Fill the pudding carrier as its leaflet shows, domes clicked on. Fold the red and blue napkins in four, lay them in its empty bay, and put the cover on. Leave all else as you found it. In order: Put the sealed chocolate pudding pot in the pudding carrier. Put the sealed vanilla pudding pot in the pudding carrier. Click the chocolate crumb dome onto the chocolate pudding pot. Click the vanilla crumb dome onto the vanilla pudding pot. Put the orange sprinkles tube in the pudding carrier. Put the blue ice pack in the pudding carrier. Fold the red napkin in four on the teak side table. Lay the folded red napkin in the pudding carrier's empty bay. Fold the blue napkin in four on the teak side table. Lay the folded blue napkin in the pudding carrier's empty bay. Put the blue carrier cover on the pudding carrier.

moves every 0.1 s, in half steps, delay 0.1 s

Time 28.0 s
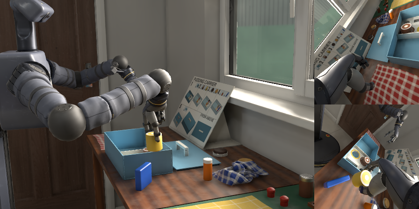C510 R490582567513599504469500595047t515515624i524577626m507577625r490543556l478542551e441552491 L478581688500600500408500540053t515487624i524420625m506419626r490460566l479461560e395556744

R440498592
R440498592
R439498590
R442500585
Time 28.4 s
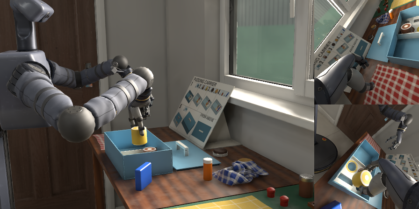C510 R477582587513599504469500595047t515515624i524577626m507577625r490543556l478542551e448556498 L478581688500600500408500540053t515487624i524420625m506419626r490460566l479461560e395556744

R449500574
R468500544
R490498514
R500498500
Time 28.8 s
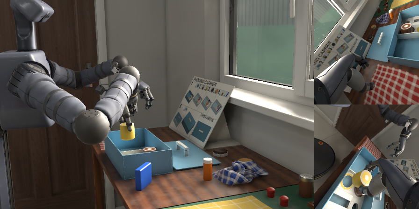C510 R468582600513599504469500595047t515515624i524577626m507577625r490543556l478542551e453558504 L478581688500600500408500540053t515487624i524420625m506419626r490460566l479461560e395556744

hold
R502504499
R500526500498500501500
R500550500497500503500
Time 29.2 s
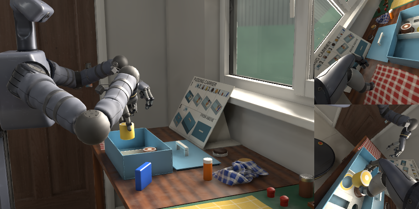C510 R469582600513599505469500595047t515515624i524577626m507577625r490543556l478542551e453559504 L478581688500600500408500540053t515487624i524420625m506419626r490460566l479461560e395556744

R500568500497500505500
R500576500
R499566498
R499550498
